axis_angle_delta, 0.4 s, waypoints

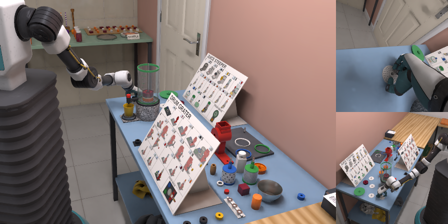R 592 -344 -1, 0 0 -100, 94 -34 0, 16, tips 16 26 106, 17 69 107, 6 44 75, -10 40 66, -22 39 59. Base. Camera -1086 -775 822, 89 12 -45, 15 -99 4

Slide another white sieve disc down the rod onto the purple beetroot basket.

position: 0.0 0.0 -0.1; rotation: 0.01 1.00 0.01 0.1; gripper: 1.0; thumb: 0.0 0.0 -0.1; index: 0.1 -0.8 0.0; middle: 0.0 0.0 0.0; ring: 0.0 0.0 0.0; little: 0.0 0.0 0.0
base: 0.0 0.0 0.0
